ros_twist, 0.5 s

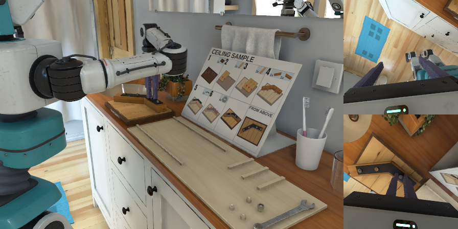R 525 -211 74, 0 0 -100, -6 -100 0, 19. L 290 300 223, 0 0 -100, 0 -100 0, 128. Base. Camera -497 -796 439, 84 41 -36, 43 -90 -1

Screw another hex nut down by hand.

right_twist: {linear: {x: 0.000, y: 0.000, z: 0.000}, angular: {x: 0.00, y: 0.00, z: 2.01}}
right_gripper: {position: 0.019}
left_twist: {linear: {x: 0.000, y: 0.000, z: 0.000}, angular: {x: 0.00, y: 0.00, z: 0.00}}
left_gripper: {position: 0.128}
cmd_vel: {linear: {x: 0.000, y: 0.000}, angular: {z: 0.000}}
